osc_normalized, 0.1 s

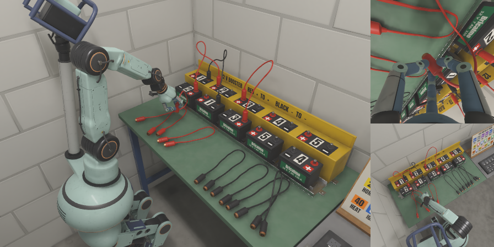R 412 75 124, 49 1 -87, 87 0 49, 20, tips 0 -16 145, 18 9 146, -16 8 146. Base. Camera -265 -962 949, 46 65 -61, 79 -61 -5

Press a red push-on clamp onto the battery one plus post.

[0.155, -0.017, 0.070, 0.001, -0.035, 0.004, 0.93, 0.000, 0.000, 0.000, 0.000, 0.000, 0.000, 0.000, 0.000, 0.000, 0.000, 0.000, 0.000]
